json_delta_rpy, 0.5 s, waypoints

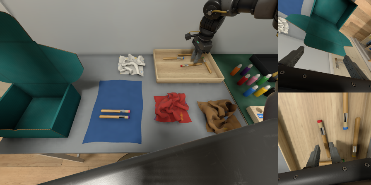R 585 -473 63, 0 0 -100, 99 -11 0, 26. L 471 286 466, 40 13 -91, -3 99 13, 110. Base. Head -14 55. Camera 120 -18 513, 56 -14 -82, -24 -97 0

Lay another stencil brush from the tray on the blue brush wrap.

{"right": {"position": {"x": 0.2, "y": 0.4, "z": -42.6}, "rotation": {"roll": 0.0, "pitch": -0.1, "yaw": 0.4}}, "left": {"position": {"x": -0.1, "y": 0.3, "z": -0.1}}}
